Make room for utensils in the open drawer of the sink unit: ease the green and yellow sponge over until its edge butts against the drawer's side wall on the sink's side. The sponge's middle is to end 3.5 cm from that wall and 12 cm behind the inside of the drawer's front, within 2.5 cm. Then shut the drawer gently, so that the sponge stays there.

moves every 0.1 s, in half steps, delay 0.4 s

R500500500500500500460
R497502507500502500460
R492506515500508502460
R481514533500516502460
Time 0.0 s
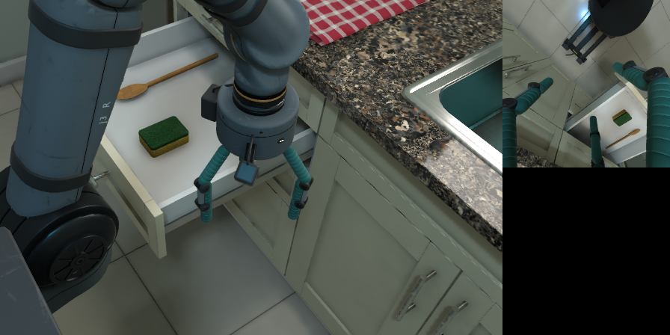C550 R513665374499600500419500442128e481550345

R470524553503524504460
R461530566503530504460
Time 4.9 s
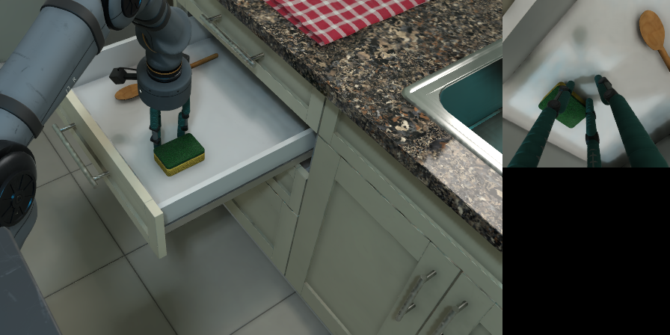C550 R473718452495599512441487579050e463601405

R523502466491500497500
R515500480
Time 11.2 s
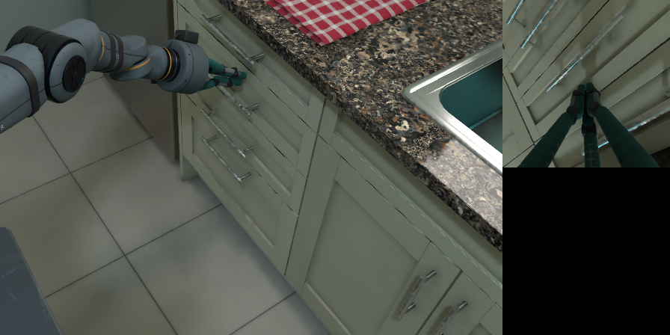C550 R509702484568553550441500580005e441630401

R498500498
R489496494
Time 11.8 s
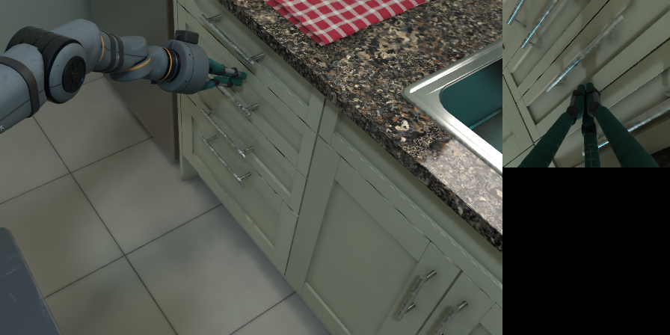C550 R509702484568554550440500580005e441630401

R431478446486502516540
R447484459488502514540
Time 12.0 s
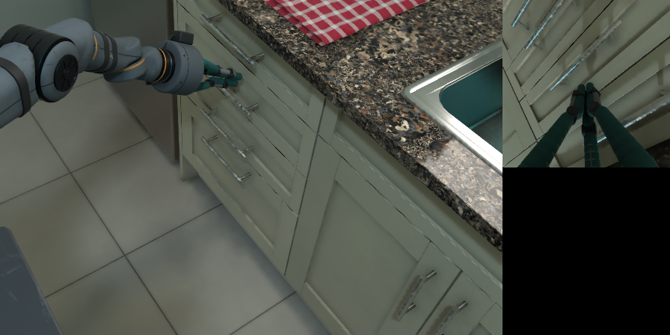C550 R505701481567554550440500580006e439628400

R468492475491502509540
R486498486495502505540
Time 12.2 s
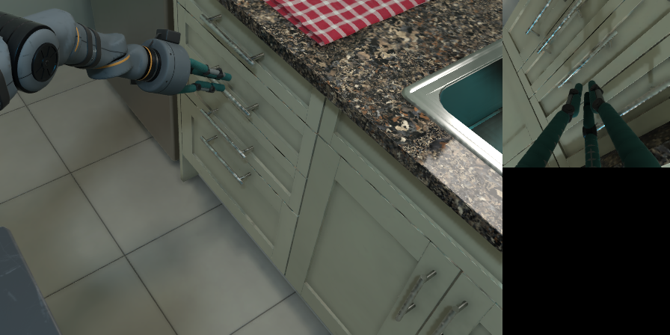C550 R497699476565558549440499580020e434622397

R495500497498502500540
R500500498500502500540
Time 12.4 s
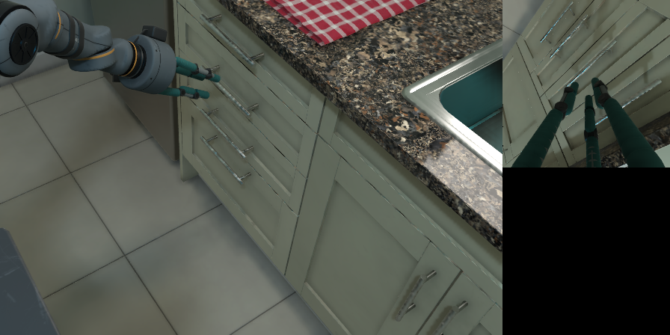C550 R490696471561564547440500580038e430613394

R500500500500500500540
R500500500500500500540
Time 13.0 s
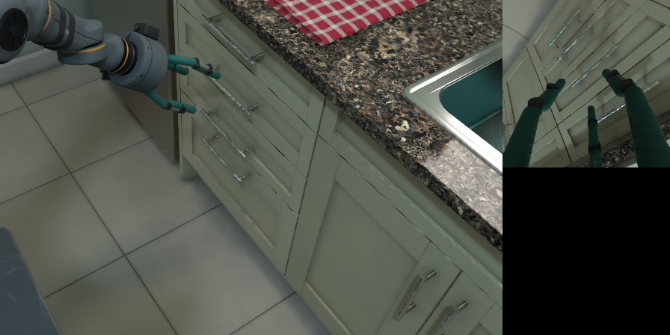C550 R487695468560567545440500580092e428607393

hold
hold
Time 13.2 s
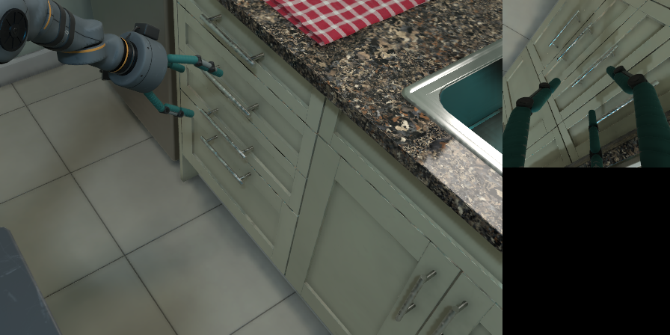C550 R487695468560567544440500580110e428607393

hold
hold
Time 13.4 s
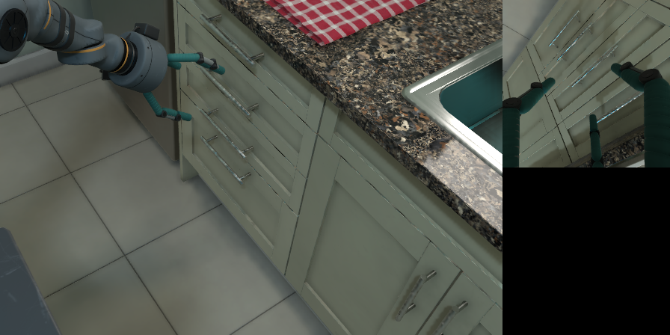C550 R487695468560567544440500580123e428607393

hold
hold
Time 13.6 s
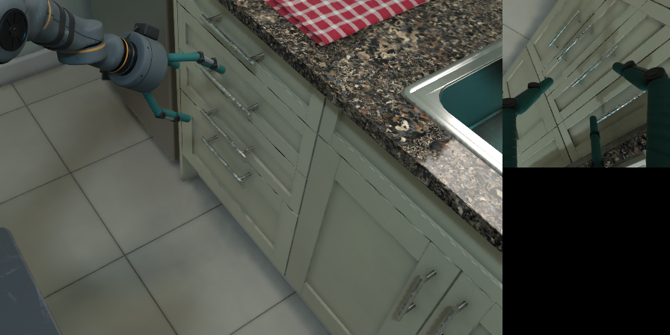C550 R487695468560567544440500580128e428607393

hold
hold
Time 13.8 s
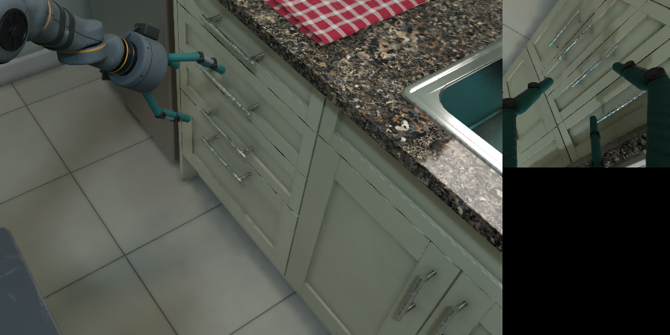C550 R487695468560567544440500580128e428607393

hold
hold
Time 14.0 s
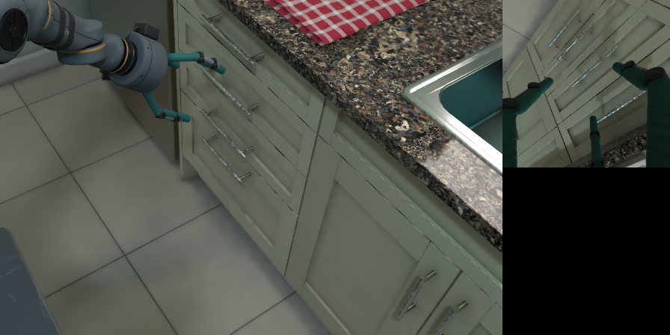C550 R487695468560567544440500580128e428607393

hold
hold
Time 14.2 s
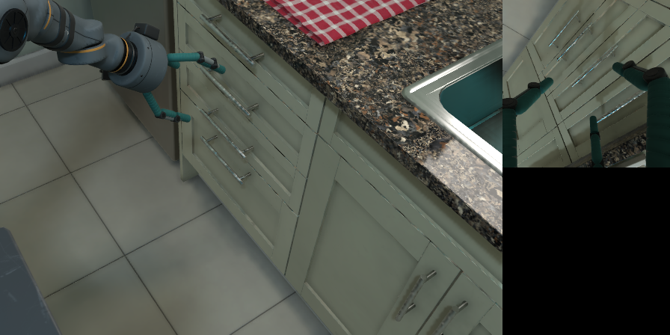C550 R487695468560567544440500580128e428607393

done
